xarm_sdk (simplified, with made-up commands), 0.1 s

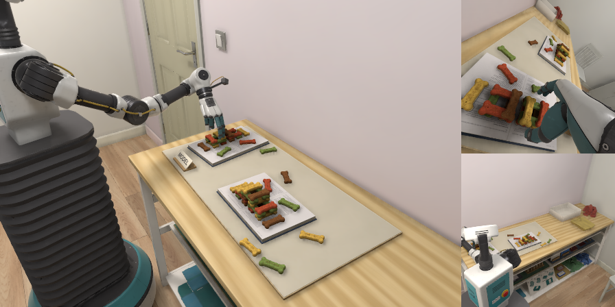R 582 -308 78, 0 -1 -100, -31 -95 1, 82, tips 14 4 124, 21 98 125, 4 104 125, -10 43 56, -22 42 51. Base. Camera -238 -1332 734, 56 65 -51, 74 -68 -5
arm.set_servo_cartesian([582.2, -307.9, 78.4, 179.7, -0.1, -18.0])
arm.set_gripper_position(722)
arm.move_thumb(13.7, 4.3, 124.1)
arm.move_index(21.2, 98.1, 125.1)
arm.move_middle(4.3, 103.6, 124.9)
arm.move_ring(-9.8, 43.2, 56.0)
arm.move_little(-21.8, 41.7, 50.6)
base.move(0.0, 0.0, 0.0)

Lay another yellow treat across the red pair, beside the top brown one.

arm.set_servo_cartesian([581.9, -308.1, 90.0, 179.6, -0.1, -18.0])
arm.move_thumb(13.8, 4.0, 124.1)
arm.move_index(21.2, 97.4, 125.1)
arm.move_middle(4.4, 103.8, 124.9)
arm.move_ring(-10.0, 43.0, 56.0)
arm.move_little(-21.0, 40.9, 51.0)
base.move(0.0, -0.1, 0.0)
